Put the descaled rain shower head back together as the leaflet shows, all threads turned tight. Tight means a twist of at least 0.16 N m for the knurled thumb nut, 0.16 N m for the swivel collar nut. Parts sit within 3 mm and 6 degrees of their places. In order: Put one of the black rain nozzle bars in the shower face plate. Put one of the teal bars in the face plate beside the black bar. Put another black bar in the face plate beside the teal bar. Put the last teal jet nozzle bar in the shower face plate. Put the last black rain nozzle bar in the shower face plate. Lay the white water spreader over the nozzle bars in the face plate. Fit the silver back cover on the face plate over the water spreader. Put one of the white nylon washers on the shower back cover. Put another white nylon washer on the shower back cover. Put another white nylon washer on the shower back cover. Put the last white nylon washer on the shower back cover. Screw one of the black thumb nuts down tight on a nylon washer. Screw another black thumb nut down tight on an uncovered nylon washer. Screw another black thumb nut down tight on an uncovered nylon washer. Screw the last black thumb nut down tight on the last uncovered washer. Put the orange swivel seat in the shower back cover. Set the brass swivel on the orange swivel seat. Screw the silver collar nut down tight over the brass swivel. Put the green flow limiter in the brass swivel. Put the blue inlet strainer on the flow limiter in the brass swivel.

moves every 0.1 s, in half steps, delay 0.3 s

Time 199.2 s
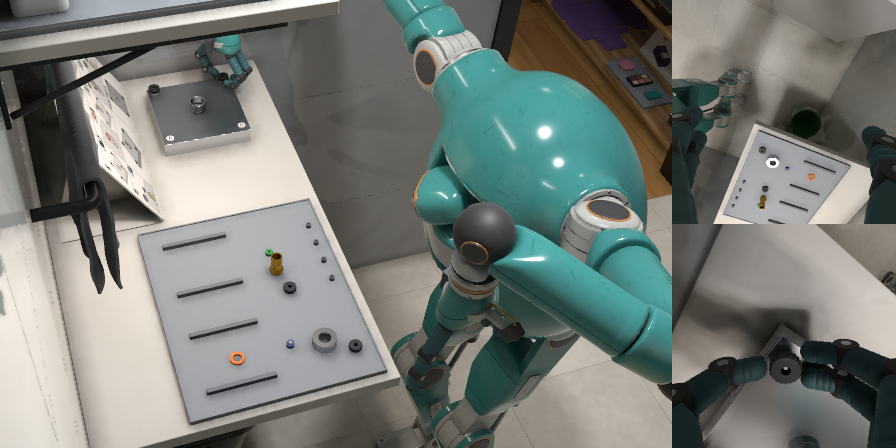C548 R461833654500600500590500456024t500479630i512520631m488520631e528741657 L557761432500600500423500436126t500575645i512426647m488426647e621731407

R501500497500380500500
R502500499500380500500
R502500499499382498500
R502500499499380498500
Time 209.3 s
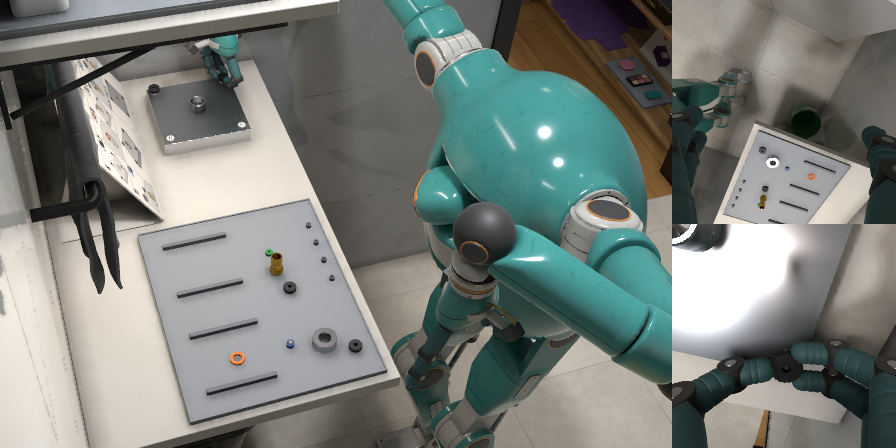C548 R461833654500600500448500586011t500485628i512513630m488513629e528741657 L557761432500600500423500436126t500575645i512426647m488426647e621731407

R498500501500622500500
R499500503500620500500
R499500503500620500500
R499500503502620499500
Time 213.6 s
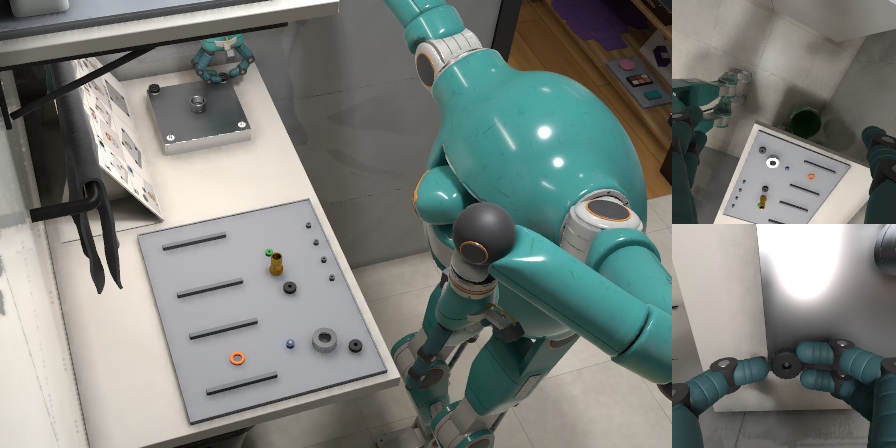C548 R461831655500600500406500465022t500480629i512518630m488520630e528739656 L557761432500600500423500436126t500575645i512426647m488426647e621731407

R532478389500408500500
R533486385499402498500i500499500
R534490382499400498500t500500501
R534492382497400499500
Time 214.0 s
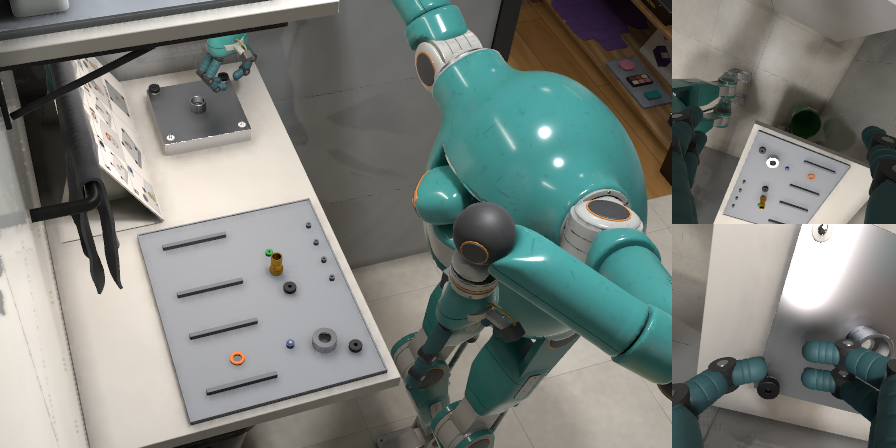C548 R466824639500600500429500429024t500479629i512521631m488520630e530730653 L557761432500600500423500436126t500575645i512426647m488426647e621731407

R534492382497402499500
R534494382499402498500e463628531
R532496383499402498500e447658518
R529496380498402501500e434646485
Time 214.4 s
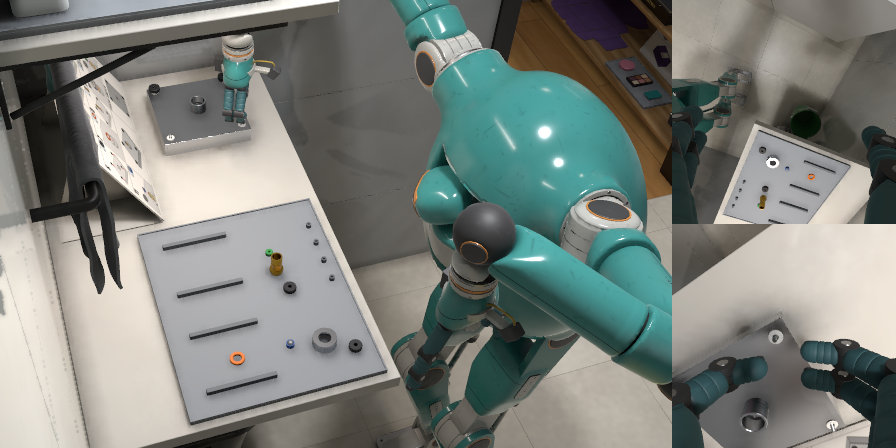C548 R473822614500600500496500400024t500479630i512520631m488520630e529731653 L557761432500600500423500436126t500575645i512426647m488426647e621731407

R532496383500402500500
R535494379500400500500
R536502381499402498500
R533500380499402498500e426542406
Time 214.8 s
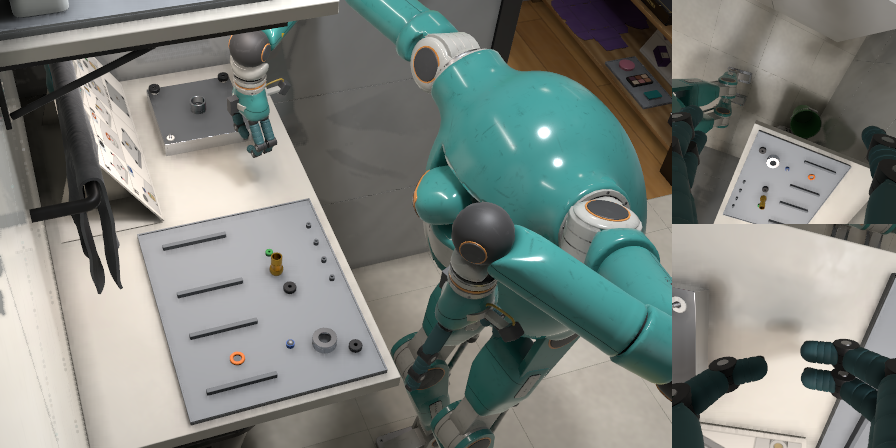C548 R480820589499600500564500423024t500479630i512520631m488520630e519759656 L557761432500600500423500436126t500575645i512426647m488426647e621731407

R533502380499400498500e429514399
R534502382500402500500e437500396
R535504384500402500500e444496393
R532506383499402498500e454504385
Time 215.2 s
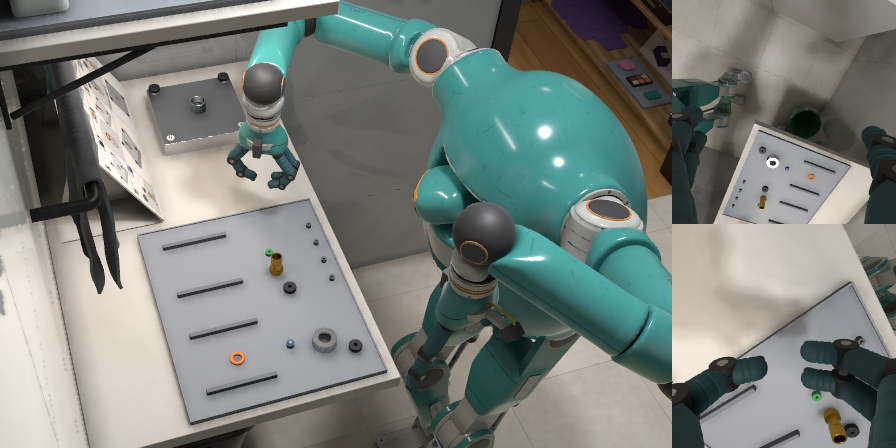C548 R488820563500600500599500486024t500479630i512520631m488520630e502775638 L557761432500600500423500436126t500575645i512426647m488426647e622731407

R532512383499402498500e464502383
R533522385497400499500e474498386
R532528394498406501500e485504394
R525538420500432500500
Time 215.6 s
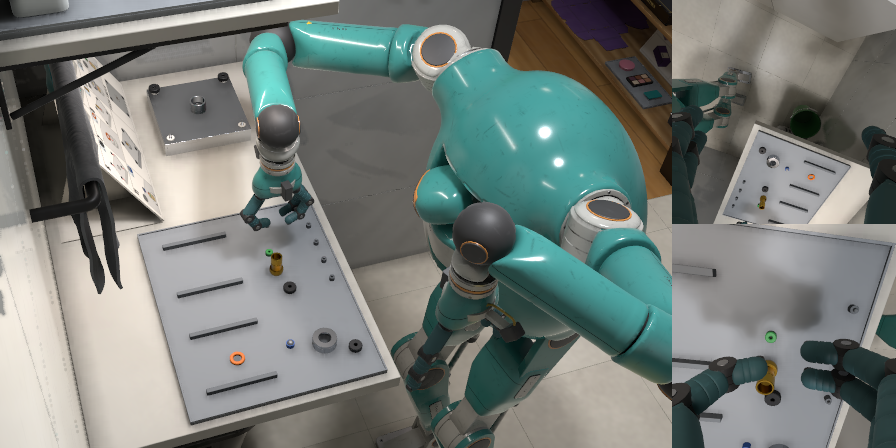C548 R496822534500600501577499564024t500479630i512520631m488520630e488775607 L557761432500600500423500436126t500575645i512426647m488426647e621731407

R514538452498464501500
R507528478497484499500
hold
hold
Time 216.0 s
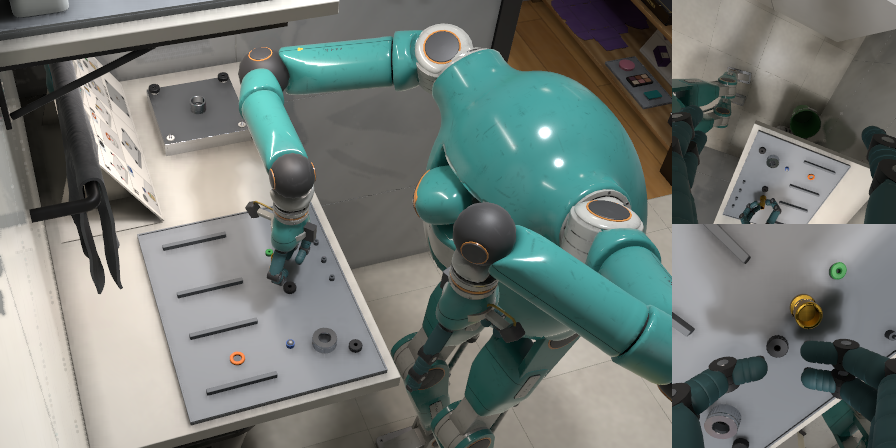C548 R501828518500600501538499592024t500479630i512520631m488520630e486777591 L557761432500600500423500436126t500575645i512426647m488426647e621731407

hold
R500520500
R500538500
R500544500
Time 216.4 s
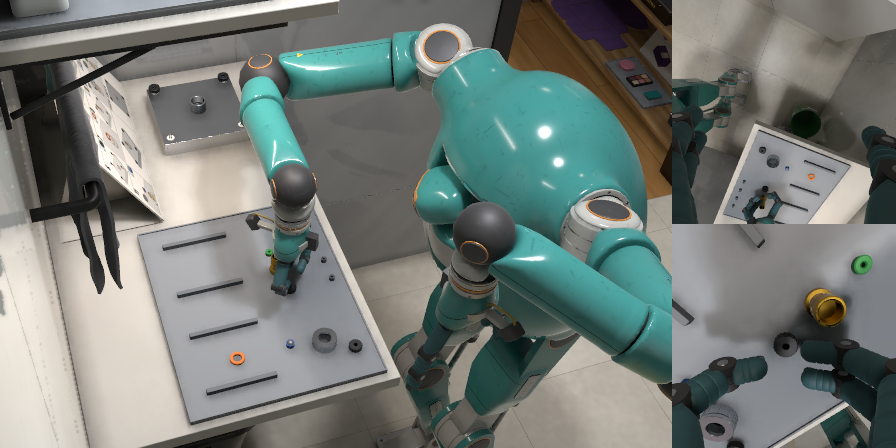C548 R502830516500600500534500594024t500479630i512520631m488520630e487779589 L557761432500600500423500436126t500575645i512426647m488426647e621731407

R500536500
R500522500
R500508500
hold
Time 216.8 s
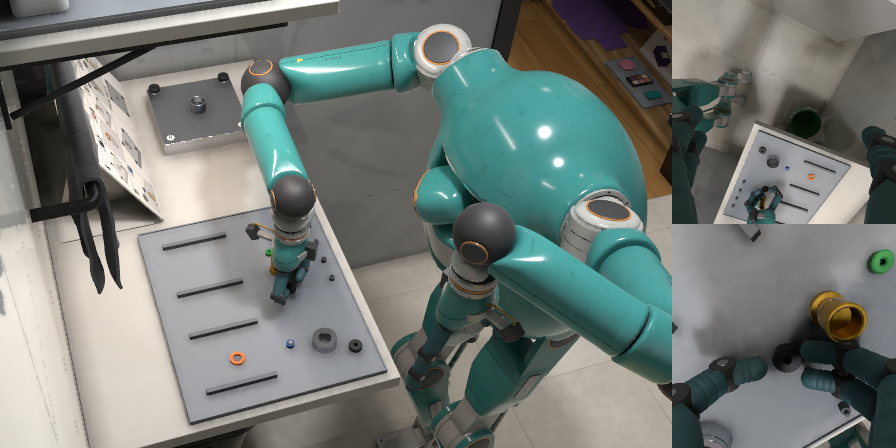C548 R502838516500600500534500594024t500479630i512520631m488520630e487782589 L557761432500600500423500436126t500575645i512426647m488426647e621731407

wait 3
R501500502
Rt500500499
hold
hold
Rt500505500i500495500m500495500
hold
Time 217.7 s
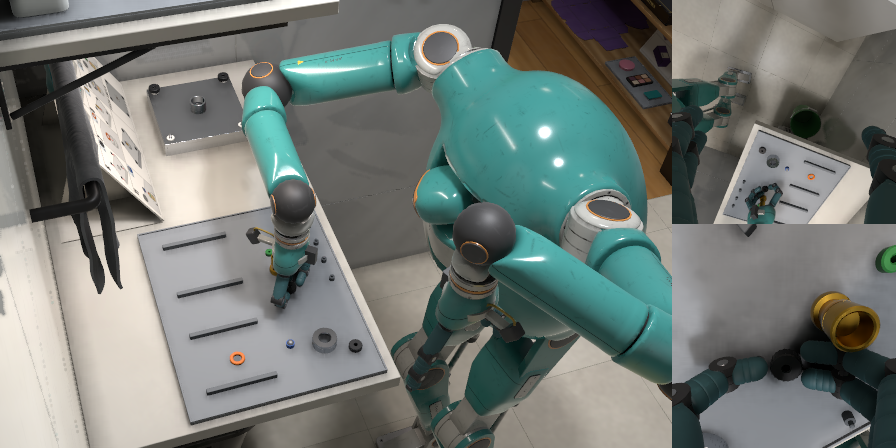C548 R502840516500600500534500594024t500479629i512520631m488520630e488784590 L557761432500600500423500436126t500575645i512426647m488426647e621731407

Ri500495500
Rt500498500i500499500m500495500
Rt500498500m500499500
Rt500502498i500497498m500499499
Rt500505498i500496498m500498499
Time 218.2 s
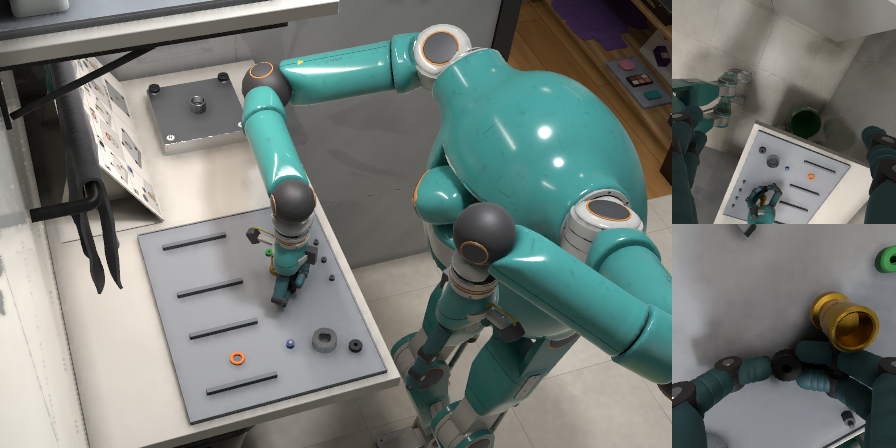C548 R502839516500600500534500594016t500482629i512516631m488515631e488784590 L557761432500600500423500436126t500575645i512426647m488426647e621731407

Rt500503499i500497499m500499499
R502494499t500503499
R502482499i500497499m500498499
R500468500t500504499i500495499m500497499
